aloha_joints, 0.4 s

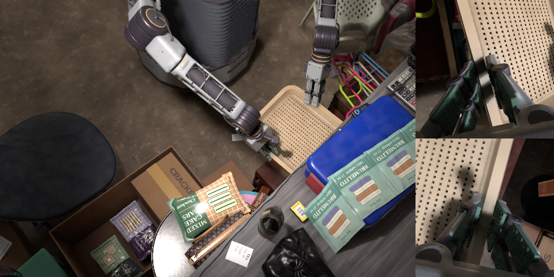R joints -66 140 35 71 131 -39 9, 756 -362 598, 37 19 -91, 3 -98 -19, 18. L joints 72 14 -79 69 70 -52 61, 734 -102 598, 39 -48 -79, 2 -85 53, 16. Torso joints 17. Camera 1066 -937 2283, -27 25 -93, 70 72 -1
[1.265, 0.244, -1.371, 1.199, 1.220, -0.905, 1.072, 0.14, -1.154, 2.450, 0.619, 1.243, 2.295, -0.676, 0.160, 0.16, 0.017]

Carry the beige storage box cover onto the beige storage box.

[1.266, 0.248, -1.377, 1.202, 1.218, -0.905, 1.065, 0.01, -1.144, 2.472, 0.587, 1.248, 2.295, -0.651, 0.172, 0.00, 0.017]
